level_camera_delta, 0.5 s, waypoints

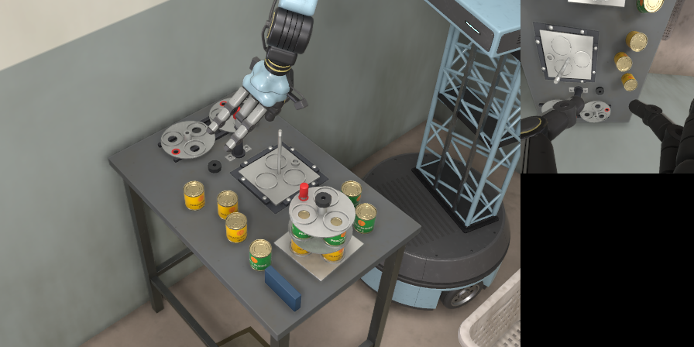R -10 1038 1169, -25 97 8, -70 -13 -70, 66, tips 0 -46 176, 30 122 159, 0 43 178, -30 122 159. Base. Camera 1324, 0 72 69, 100 0 0

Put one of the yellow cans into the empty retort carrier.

R500518510452561490501t500500500i500503497m500500500r500503497 B500500500
